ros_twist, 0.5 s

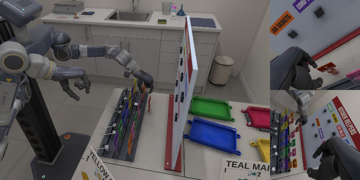R 427 -262 390, 29 0 -96, 55 82 17, 15, tips 15 25 125, 15 67 126, 6 43 75, -10 40 66, -21 39 59. L 613 104 149, 6 1 -100, -99 -8 -6, 15, tips 15 -25 124, 15 -68 125, 6 -43 74, -10 -40 66, -22 -39 59. Base. Camera 705 -726 788, -15 78 -60, 98 18 0

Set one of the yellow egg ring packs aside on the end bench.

right_twist: {linear: {x: 0.000, y: 0.000, z: 0.000}, angular: {x: 0.00, y: 0.00, z: 0.00}}
right_gripper: {position: 0.015}
right_thumb: {thumb_x: 0.000, thumb_y: 0.000, thumb_z: 0.000}
right_index: {index_x: 0.000, index_y: 0.000, index_z: 0.000}
right_middle: {middle_x: 0.000, middle_y: 0.000, middle_z: 0.000}
right_ring: {ring_x: 0.000, ring_y: 0.000, ring_z: 0.000}
right_little: {little_x: 0.000, little_y: 0.000, little_z: 0.000}
left_twist: {linear: {x: -0.170, y: 0.002, z: 0.014}, angular: {x: 0.00, y: 0.00, z: 0.00}}
left_gripper: {position: 0.015}
left_thumb: {thumb_x: 0.000, thumb_y: 0.000, thumb_z: 0.000}
left_index: {index_x: 0.000, index_y: 0.000, index_z: 0.000}
left_middle: {middle_x: 0.000, middle_y: 0.000, middle_z: 0.000}
left_ring: {ring_x: 0.000, ring_y: 0.000, ring_z: 0.000}
left_little: {little_x: 0.000, little_y: 0.000, little_z: 0.000}
cmd_vel: {linear: {x: 0.000, y: 0.000}, angular: {z: 0.000}}
